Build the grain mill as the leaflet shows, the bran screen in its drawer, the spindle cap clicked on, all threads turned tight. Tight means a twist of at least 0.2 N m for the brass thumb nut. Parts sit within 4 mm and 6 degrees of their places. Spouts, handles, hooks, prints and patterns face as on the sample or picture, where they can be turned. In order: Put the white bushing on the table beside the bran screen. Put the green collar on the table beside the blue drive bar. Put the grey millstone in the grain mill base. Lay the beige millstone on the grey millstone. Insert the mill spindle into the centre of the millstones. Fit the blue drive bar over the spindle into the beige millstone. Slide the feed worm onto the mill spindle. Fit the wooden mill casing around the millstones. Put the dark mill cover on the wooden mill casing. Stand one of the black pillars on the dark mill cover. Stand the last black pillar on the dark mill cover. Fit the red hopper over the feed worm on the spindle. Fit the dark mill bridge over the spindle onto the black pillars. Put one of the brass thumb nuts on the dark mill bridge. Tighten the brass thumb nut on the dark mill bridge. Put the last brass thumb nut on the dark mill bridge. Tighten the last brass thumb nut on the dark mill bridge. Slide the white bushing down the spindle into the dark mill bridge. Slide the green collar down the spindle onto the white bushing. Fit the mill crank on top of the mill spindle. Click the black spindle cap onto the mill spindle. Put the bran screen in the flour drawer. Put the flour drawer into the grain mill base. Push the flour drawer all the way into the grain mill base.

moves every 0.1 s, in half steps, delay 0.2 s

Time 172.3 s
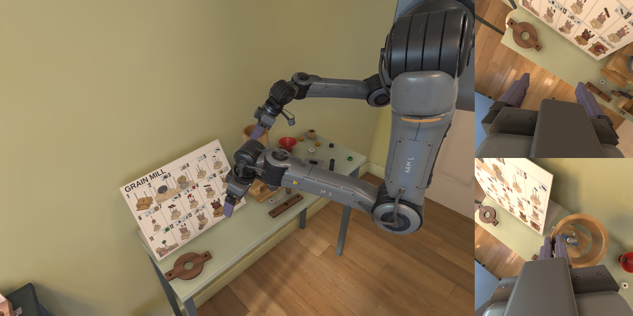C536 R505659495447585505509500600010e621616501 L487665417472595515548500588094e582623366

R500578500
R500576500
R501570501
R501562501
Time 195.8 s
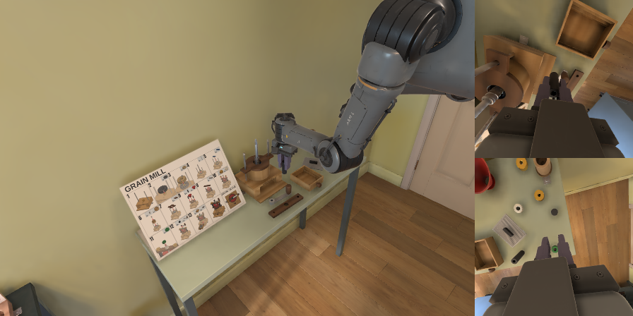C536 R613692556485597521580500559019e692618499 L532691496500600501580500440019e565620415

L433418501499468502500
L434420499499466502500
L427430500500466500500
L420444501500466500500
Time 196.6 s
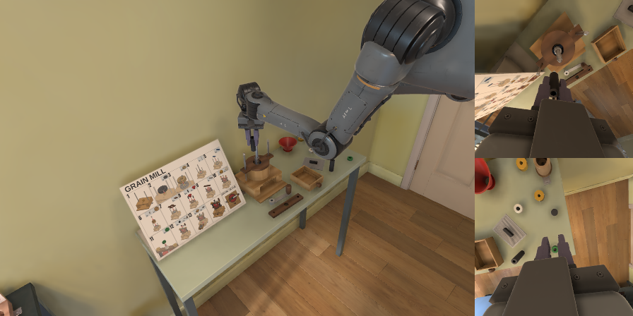C536 R613692556485597521580500559019e693618499 L500662496500600500599500485019e555614428

L491512500
hold
hold
hold
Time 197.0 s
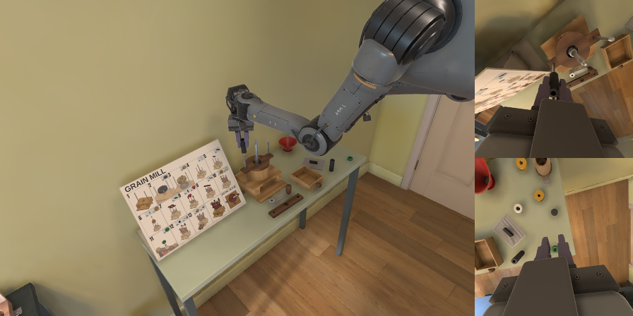C536 R613692556485597521580500559019e693618499 L494665496500600500600500491019e552613428

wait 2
L501502498
L501508498
L500510500
L500510500
L500510500
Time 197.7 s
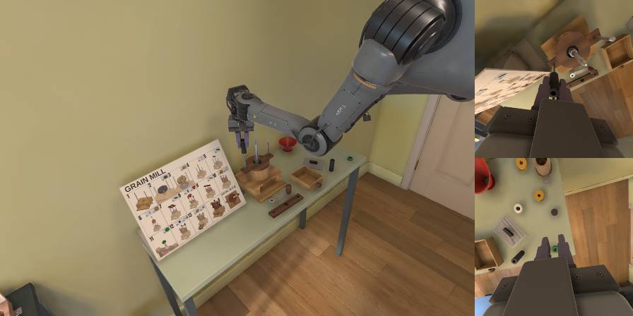C536 R613692556485597521580500559019e693618499 L495666496500600500600500491019e552614428

L500512500
L500512500
L500510500
L500506500
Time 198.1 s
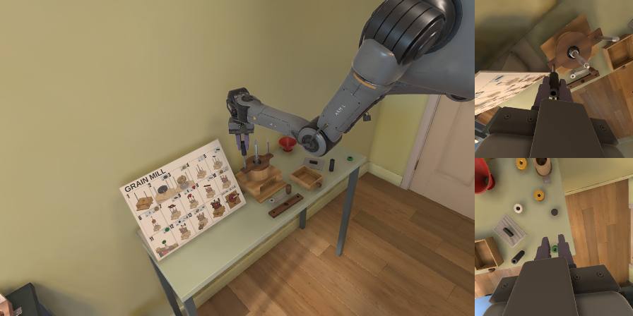C536 R613692556485597521580500559019e693618499 L494668496500600500600500491019e552614427

hold
hold
L500512500
L500528500
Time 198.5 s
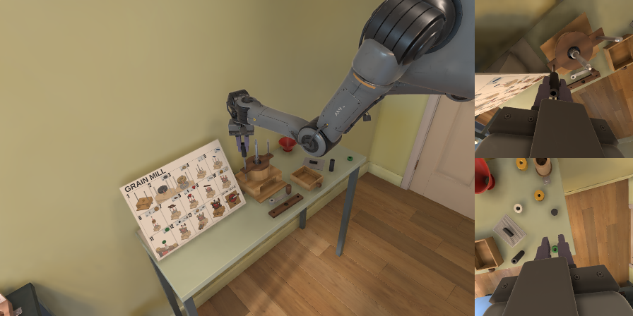C536 R613692556485597521580500559019e693618499 L494669496500600500600500491019e552614427

L500544500
L500552500
L500552500
L500546500
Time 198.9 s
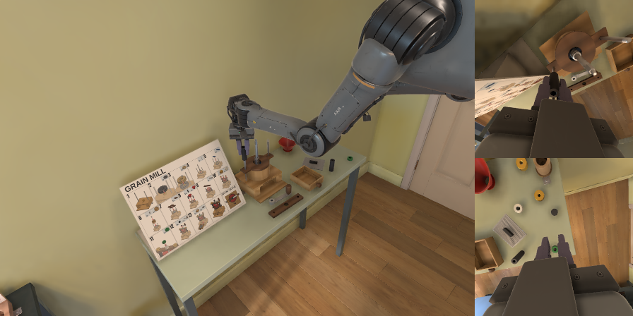C536 R613692556485597521580500559019e693618499 L494677496500600500600500491019e550613426

L500532500
L500520500
hold
hold
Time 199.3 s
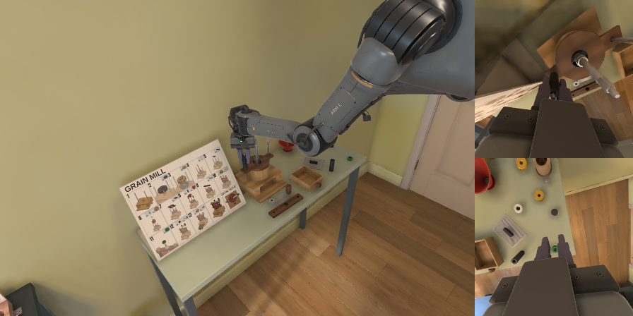C536 R613692556485597521580500559019e693618499 L494686496500600500600500491019e548612426

hold
hold
L500500500500500500515
hold
hold
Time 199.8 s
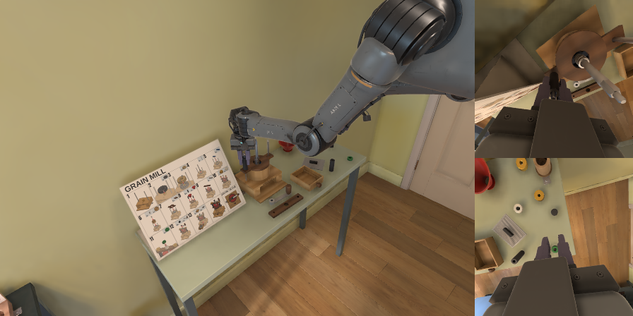C536 R613692556485597521580500559019e693618499 L494686496500600500600500491019e548613426

hold
hold
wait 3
L499494484
L498488468
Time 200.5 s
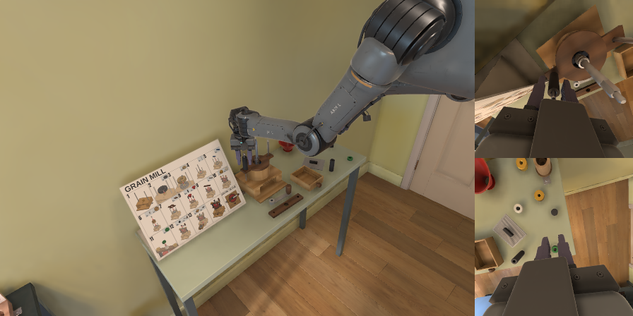C536 R613692556485597521580500559019e693618499 L494686496500600500600500491034e548612426

L498484457
L500480458502496501500
L505478462504486502500
L508478464506476501500
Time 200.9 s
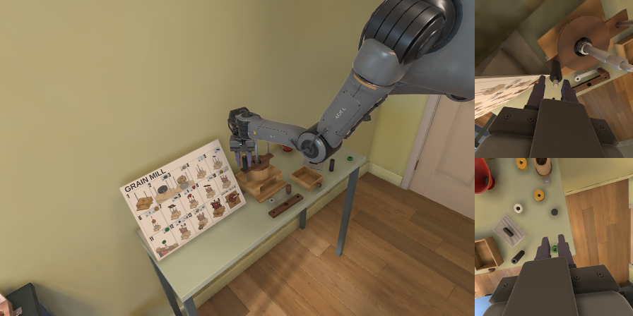C536 R613692556485597521580500559019e692618499 L494682488500600501600500493034e552616420

L511476463508470502500
L515476460509466504500
L516488463509464504500
L514504471510464503500
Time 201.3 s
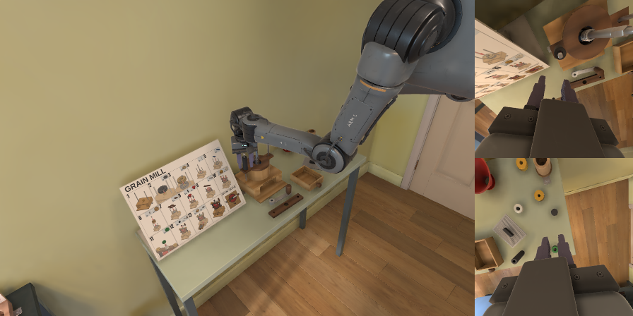C536 R613692556485597521580500559019e692618499 L496677479497600507599502514034e563620413

L512524479512464503500
L512538484511464505500
L520540485509464504500
L527530486512466503500
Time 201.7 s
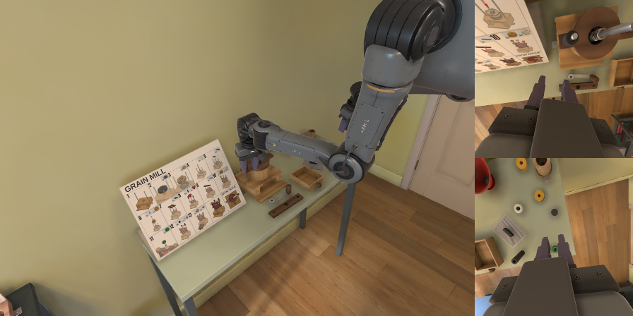C536 R613692556485597521580500559019e692618499 L500681474491599513591503542034e570623405

L532518484512468503500
L536508484509468504500
L530502488507476503500
L520500492505486503500
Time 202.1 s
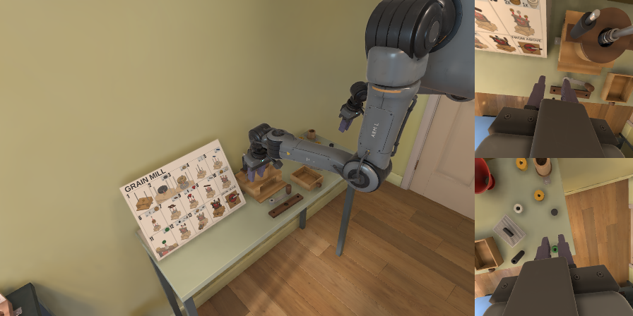C536 R613692556485597521580500559019e692618499 L507686471484597518577501564034e578623397

L508500497502494501500e515500496
L503500499500498500500e506500505
Le501500503
L500500500
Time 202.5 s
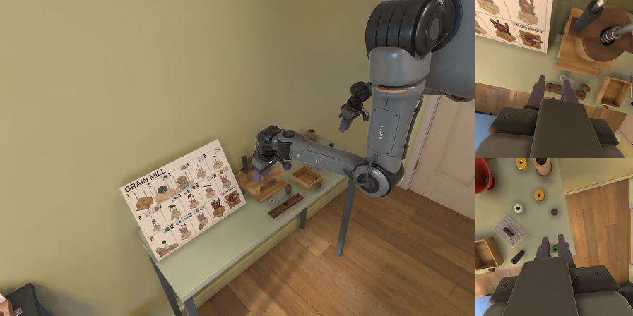C536 R613692556485597521580500559019e692618499 L509686470482597519572500569034e582623395

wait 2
B500500503
B500501512
B501502525
B501503538
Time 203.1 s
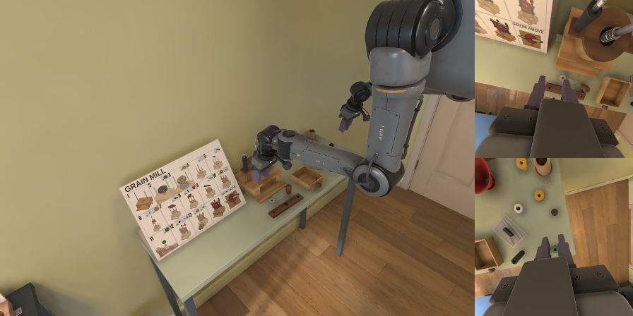C536 R612692556485597521580500560019e691618500 L509686469482597519572500570034e582623394

B501504549
B501505558
B501506566
B501506571
